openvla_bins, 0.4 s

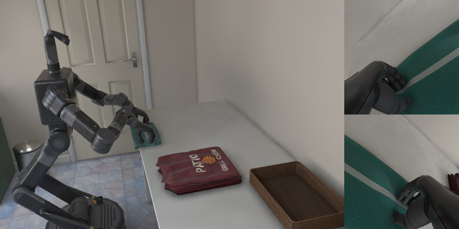R -151 153 1885, 9 92 38, 97 -16 16, 25, tips 15 28 124, 21 67 126, 4 68 125, -13 62 122, -28 64 109. L -197 74 2090, 10 92 38, -97 17 -15, 24, tips 16 -29 124, 21 -69 125, 4 -68 126, -12 -63 122, -28 -65 109. Base. Camera 1667, -7 -92 -38

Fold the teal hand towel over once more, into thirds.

124 129 127 128 128 128 66 128 128 128 128 128 128 128 128 128 128 128 128 128 128 128 123 128 127 128 128 128 68 128 128 128 128 128 128 128 128 128 128 128 128 128 128 128 128 128 128
